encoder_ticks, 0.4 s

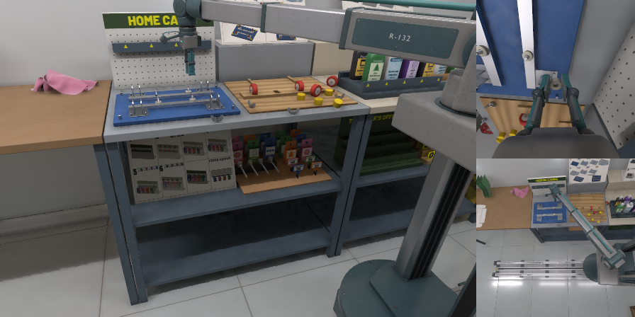R joints 53 92 230 231 0 -92 -64, 606 -734 903, 0 0 -100, 19 -98 0, 20. Torso joints 605. Base. Camera 744 518 1202, -23 -84 -49, -97 25 1
2649,3097,230,231,2045,1000,1325,20,605,0,0,2048

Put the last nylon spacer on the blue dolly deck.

2557,3091,248,249,2047,1006,1363,0,605,0,0,2048
